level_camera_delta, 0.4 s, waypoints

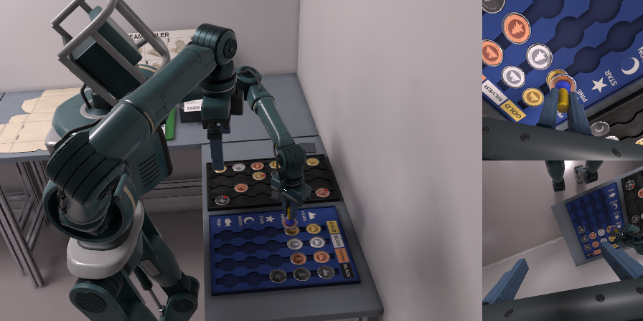R -57 541 760, 0 100 0, 8 0 100, 110. L 110 983 1026, 1 100 1, -71 0 71, 15. Base. Camera 1059, -2 61 79, 100 4 0

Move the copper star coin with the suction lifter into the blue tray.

R500501500 L464503414499476500486
